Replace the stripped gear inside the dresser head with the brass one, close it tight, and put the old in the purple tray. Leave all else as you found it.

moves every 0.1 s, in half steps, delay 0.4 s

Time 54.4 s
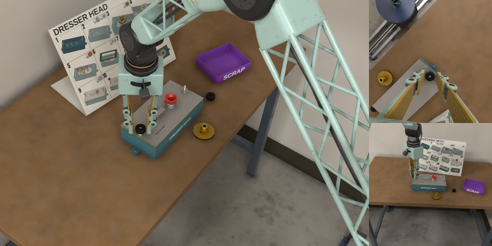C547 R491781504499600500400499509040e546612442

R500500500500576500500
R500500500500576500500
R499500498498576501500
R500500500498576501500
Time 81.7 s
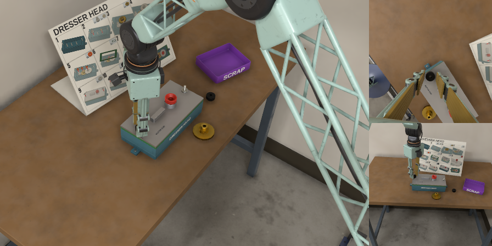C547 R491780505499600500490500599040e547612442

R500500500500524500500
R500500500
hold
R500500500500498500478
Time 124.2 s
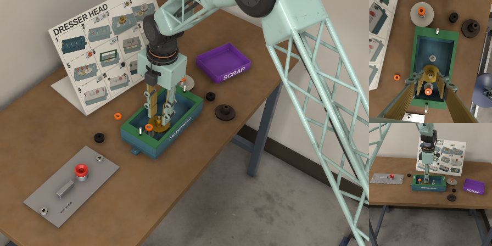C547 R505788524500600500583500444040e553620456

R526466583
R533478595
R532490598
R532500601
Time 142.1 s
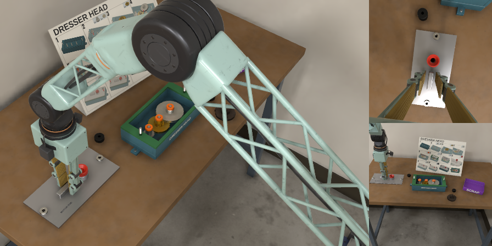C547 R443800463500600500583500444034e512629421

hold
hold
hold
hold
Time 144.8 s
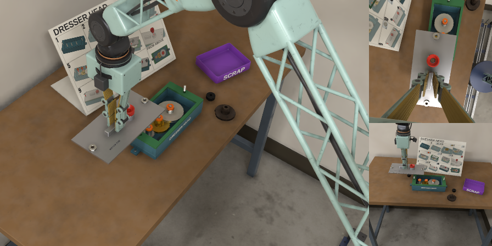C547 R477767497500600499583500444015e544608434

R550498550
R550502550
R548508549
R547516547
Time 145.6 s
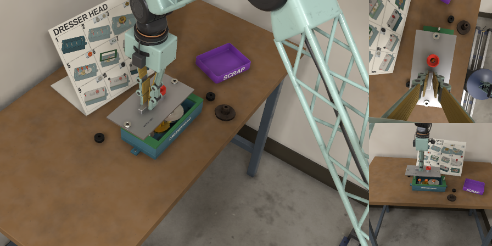C547 R499768520500600499583500444015e556610447

hold
hold
R500494500
hold
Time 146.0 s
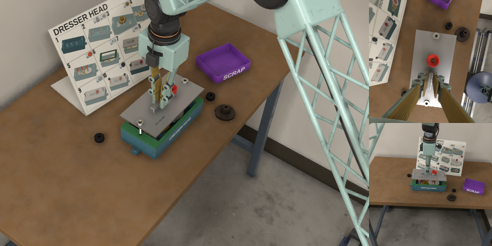C547 R506775526500600499583500444015e557614452

hold
hold
R499498498
R499502498
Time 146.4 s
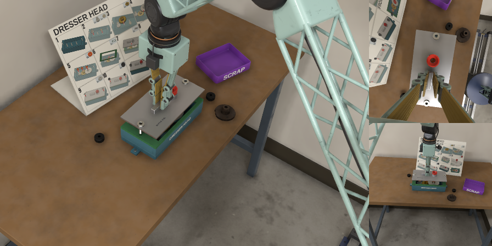C547 R506775526500600500583500444015e557614452

R500506500
R500506500
R500504500
R500504500
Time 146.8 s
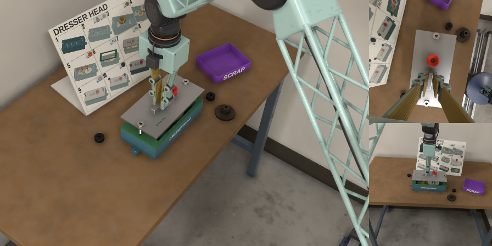C547 R506775526500600500583500444015e557614452

R500506500
R500506500
R500504500
R502504499
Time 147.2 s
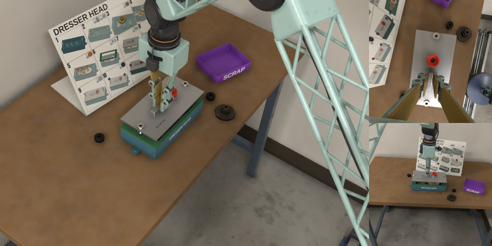C547 R506778526500600500583500444015e556615453

R502504499503500500500
R500504500
R500504500
R500506500
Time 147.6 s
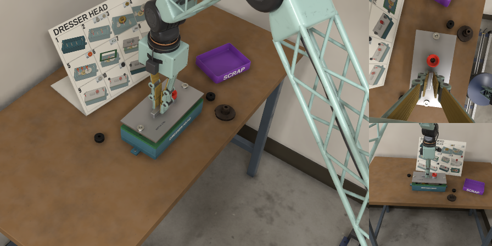C547 R506780526500600500583500444015e556616454

R500506500
R500504500
R500506500
R500506500
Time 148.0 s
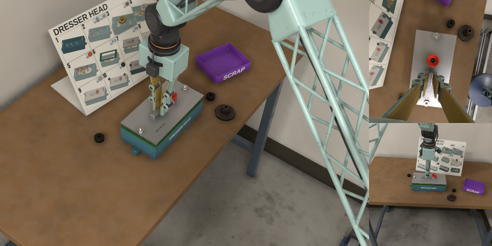C547 R506782526500600501583500444015e555617454

R500502500
hold
hold
hold
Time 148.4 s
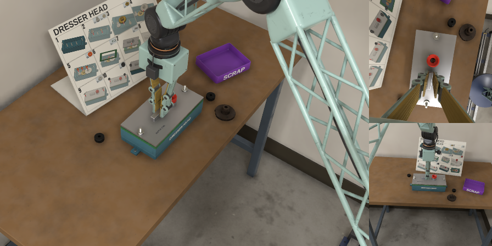C547 R506784526500600501583500444015e555618455

R500502500500500500518
hold
hold
hold
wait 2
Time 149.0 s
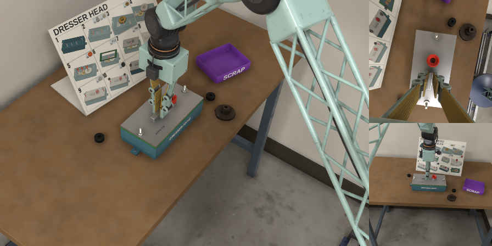C547 R506784526500600501583500444016e555618455

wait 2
R500486500
R500472500
R502458499
R499452498499500498515
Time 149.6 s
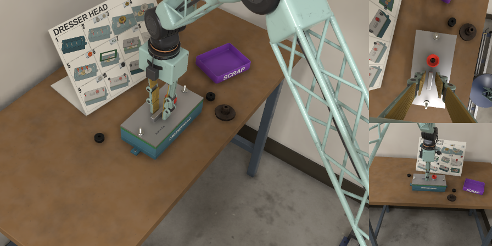C547 R506785526500600501583500444033e555619455

R486450495499494498500
R470456490499488498500
R443472480500486500500
R423484473500484500500
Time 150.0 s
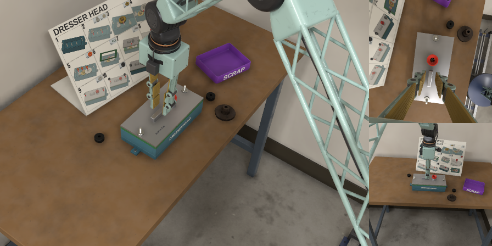C547 R506776526500600501583500444033e557614452

R409500468499484498500
R407514469497486500500
R410526469498486501500
R412534468500486503500
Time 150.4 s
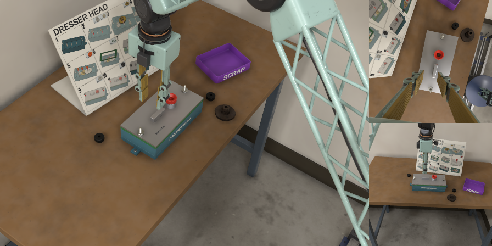C547 R494769521500600501588500453048e552613447

R416544467502484503500
R423552473502484503500
R439560478500486503500
R458564486500486503500
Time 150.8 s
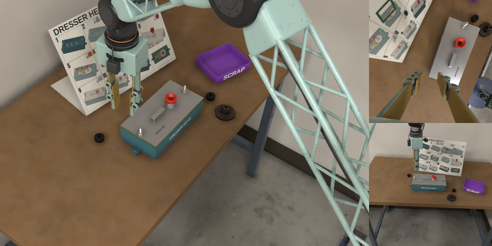C547 R474774514501600500593498463048e539621445

R478558494501490504500
R494544499501494504500
R501524502
hold
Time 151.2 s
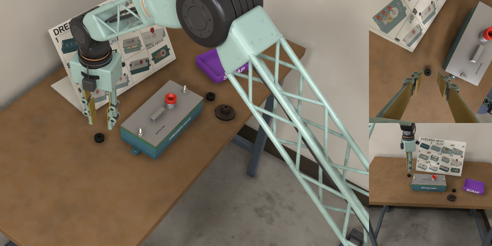C547 R460786510502600500597498474048e528632444

hold
hold
R501518502
R501534502
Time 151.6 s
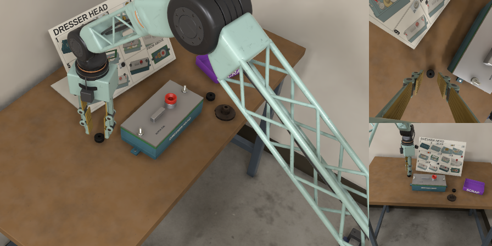C547 R459793509501600500597499477048e526635446

R500538500
R500526500
R500512500
R500506500
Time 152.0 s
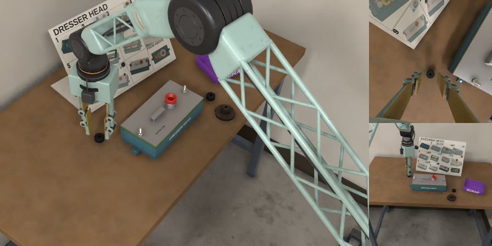C547 R459796509501600500597499477048e526637447

hold
R500500500500500500469
hold
hold
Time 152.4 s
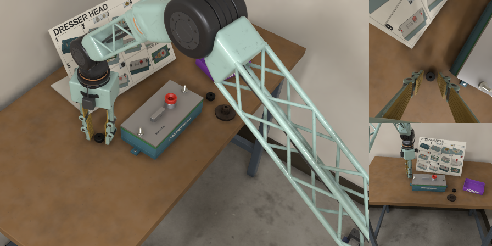C547 R459800509500600500597500477048e525639447

hold
hold
hold
hold
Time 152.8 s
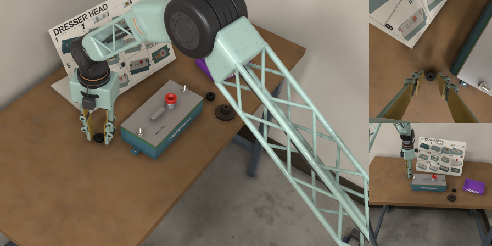C547 R459800509500600500597500477031e525639447

hold
R500494500
R500484500
R503460500
R507438500
R522422496500500500500
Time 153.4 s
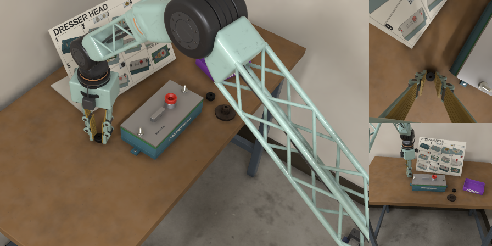C547 R459800509500600500597500477028e525639447

R538420494
R554428492
R566438491
R576454489
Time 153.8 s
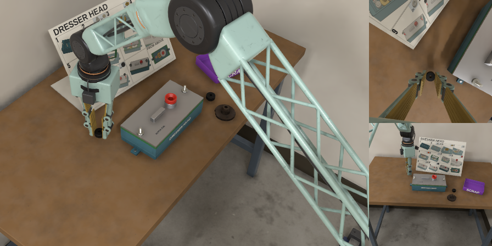C547 R460789509500600501597500477028e529630444

R583468488
R579486489
R567502490
R547518493
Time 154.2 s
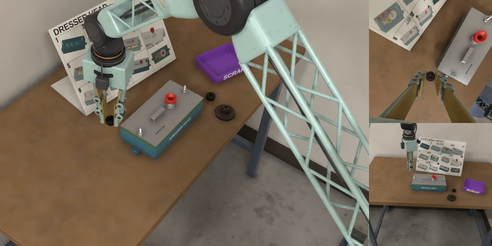C547 R473775508499600502597502477028e541615440

R526526498
R510520500
hold
hold
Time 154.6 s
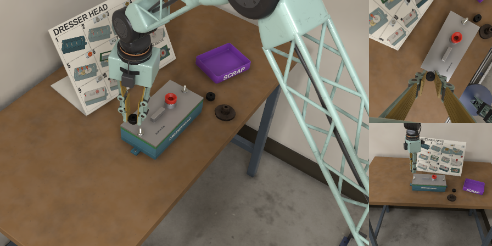C547 R489772505499600501597502477028e549608439

hold
R502502499
R502506499
R500508500
